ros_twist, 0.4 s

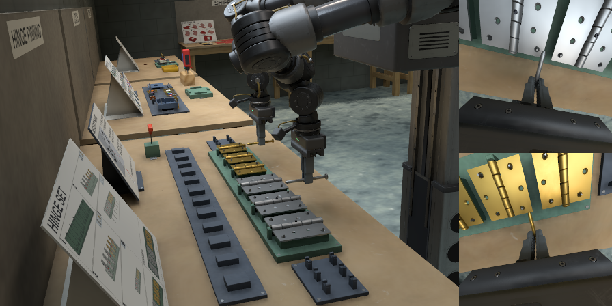R 321 -322 61, 1 0 -100, 6 -100 0, 5. L 284 35 61, 0 0 -100, 6 -100 0, 7. Base. Camera 652 1134 514, -14 -94 -31, -98 17 -6

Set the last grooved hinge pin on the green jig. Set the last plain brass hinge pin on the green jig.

right_twist: {linear: {x: -0.030, y: 0.076, z: -0.036}, angular: {x: 0.00, y: 0.00, z: 0.00}}
right_gripper: {position: 0.000}
left_twist: {linear: {x: -0.037, y: -0.162, z: -0.027}, angular: {x: 0.00, y: 0.00, z: 0.00}}
left_gripper: {position: 0.000}
cmd_vel: {linear: {x: 0.000, y: 0.000}, angular: {z: 0.000}}
